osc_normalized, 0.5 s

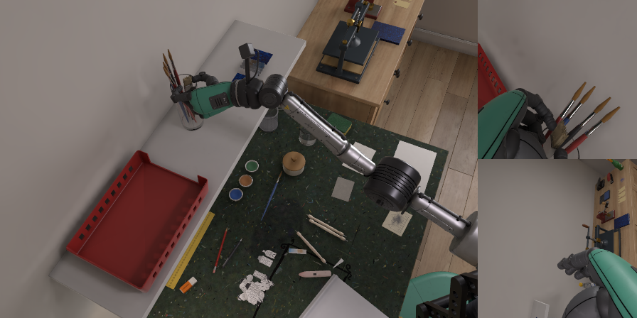R 360 -165 877, 45 89 7, 84 -40 -37, 96, tips 15 -12 123, 21 106 124, 4 106 125, -13 107 122, -28 104 102. L 602 755 730, 87 35 -33, 37 -93 -1, 13, tips 17 -27 107, 17 -66 108, 7 -44 68, -10 -42 59, -22 -40 53. Camera -86 799 1464, 52 -11 -85, -31 -95 -6

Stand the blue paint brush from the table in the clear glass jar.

[0.000, 0.000, 0.000, 0.000, 0.000, 0.000, -1.00, 0.000, 0.000, 0.000, 0.000, 0.000, 0.000, 0.000, 0.000, 0.000, 0.000, 0.000, 0.000, 0.000, 0.000, 0.000, -0.249, -0.133, 0.094, 0.000, 0.000, 0.000, 0.73, 0.000, 0.000, 0.000, 0.000, 0.000, 0.000, 0.000, 0.002, 0.030, 0.001, 0.004, 0.022, 0.001, 0.004, 0.020]
